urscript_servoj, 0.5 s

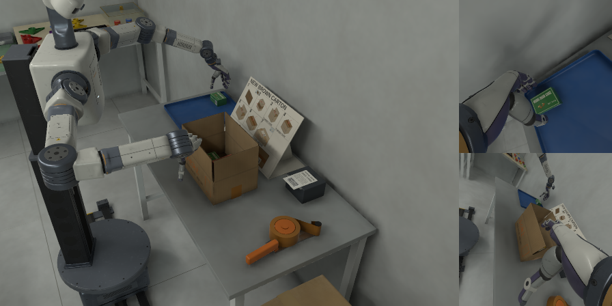R joints 42 86 -44 104 130 -68 -70, 430 -351 284, 3 17 -99, 21 96 17, 96, tips 15 -36 106, 21 130 107, 4 131 108, -13 130 104, -31 125 83. L joints 80 52 -107 52 89 -44 27, 645 524 106, -19 -8 -98, -90 -37 21, 73, tips 15 -3 124, 21 -91 126, 4 -91 126, -13 -91 122, -28 -93 108. Torso joints 743. Base. Camera 428 -1485 1154, 11 80 -59, 99 -13 0
servoj([0.7387, 1.5023, -0.7761, 1.8224, 2.2719, -1.1953, -1.2199]) # right
rq_move(0) # right
set_thumb([0.015, -0.036, 0.106]) # right
set_index([0.021, 0.130, 0.107]) # right
set_middle([0.004, 0.131, 0.108]) # right
set_ring([-0.013, 0.130, 0.104]) # right
set_little([-0.031, 0.125, 0.083]) # right
servoj([1.4021, 0.9161, -1.8708, 0.9021, 1.5546, -0.7692, 0.4739]) # left
rq_move(62) # left
set_thumb([0.015, -0.003, 0.124]) # left
set_index([0.021, -0.091, 0.126]) # left
set_middle([0.004, -0.091, 0.126]) # left
set_ring([-0.013, -0.091, 0.122]) # left
set_little([-0.028, -0.093, 0.108]) # left
set_torso([0.743])
set_base([0.000, 0.000, 0.0000])

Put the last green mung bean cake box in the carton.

servoj([0.7409, 1.5007, -0.7746, 1.8217, 2.2718, -1.1980, -1.2170]) # right
servoj([1.3424, 0.8685, -1.8973, 0.8273, 1.6189, -0.6963, 0.4192]) # left
rq_move(63) # left
set_index([0.021, -0.090, 0.126]) # left
set_torso([0.742])
set_base([0.000, 0.000, -0.0001])
